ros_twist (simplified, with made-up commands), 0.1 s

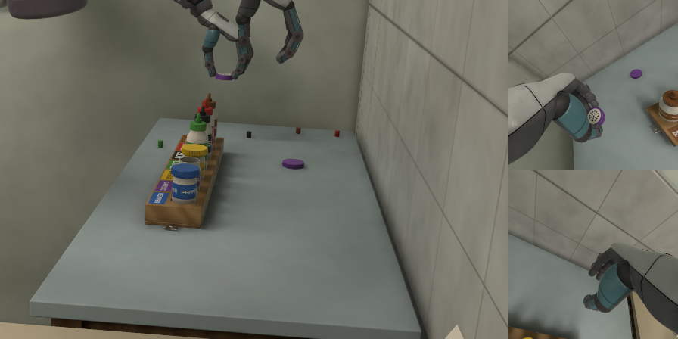R 778 68 337, 0 0 -100, 100 3 0, 46, tips 21 24 153, 34 91 154, 9 91 154. L 573 605 195, 0 0 -100, -98 -20 1, 40, tips 21 -27 153, 34 -88 155, 9 -88 155. Base. Camera 1040 -1432 554, -17 94 -29, 98 20 7

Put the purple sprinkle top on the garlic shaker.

right_twist: {linear: {x: 0.000, y: 0.000, z: 0.000}, angular: {x: 0.00, y: 0.00, z: 0.00}}
right_gripper: {position: 0.046}
right_thumb: {thumb_x: 0.000, thumb_y: 0.000, thumb_z: 0.000}
right_index: {index_x: 0.000, index_y: 0.000, index_z: 0.000}
right_middle: {middle_x: 0.000, middle_y: 0.000, middle_z: 0.000}
left_twist: {linear: {x: 0.029, y: -0.238, z: 0.015}, angular: {x: 0.00, y: 0.03, z: -0.10}}
left_gripper: {position: 0.026}
left_thumb: {thumb_x: 0.000, thumb_y: 0.000, thumb_z: 0.000}
left_index: {index_x: 0.000, index_y: 0.000, index_z: 0.000}
left_middle: {middle_x: 0.000, middle_y: 0.000, middle_z: 0.000}
cmd_vel: {linear: {x: 0.000, y: 0.000}, angular: {z: 0.00}}
